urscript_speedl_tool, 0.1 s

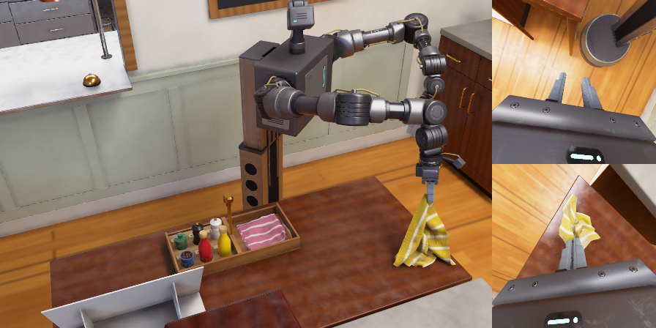R 547 1049 1277, 9 98 -19, -37 -14 -92, 2. L 641 1130 1799, -34 91 -23, -48 4 87, 31. Base. Camera 1272, -3 57 82, 100 4 0

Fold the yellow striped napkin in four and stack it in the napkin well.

speedl(in_tool([-0.029, -0.047, -0.146, 0.12, -0.08, 0.67]), a=5) # right
rq_move(247) # right
speedl(in_tool([0.019, -0.017, -0.002, 0.08, 0.50, -0.25]), a=5) # left
rq_move(184) # left
set_base([0.000, 0.000, 0.00])
